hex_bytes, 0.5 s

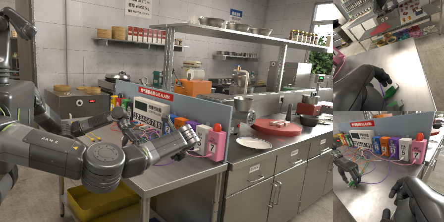R 11 393 956, -58 74 34, 52 1 86, 14, tips 17 27 106, 17 67 108, 6 43 74, -10 40 66, -22 39 59. L -150 494 1188, -7 98 -20, -88 4 47, 47, tips 15 -16 124, 23 -77 125, 6 -79 126, -10 -40 66, -22 -39 60. Base. Camera 526, 1 21 98, 100 -6 0

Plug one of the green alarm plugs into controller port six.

8077FB800800800800DC28008008008008008008008008008008008008008008007868BB78180080080084F8008008008008008008008127FE800800800800800800800800800
